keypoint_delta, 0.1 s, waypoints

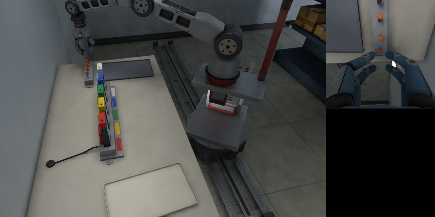R -443 639 1222, 0 100 0, -98 0 -21, 21, tips 18 -19 147, 18 19 147, -18 19 147, -18 -19 147. Base. Camera 744, 0 66 75, 100 0 0

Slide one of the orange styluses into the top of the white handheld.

R502519501503500501494500500i500500500m500500500r500500500 B500500500
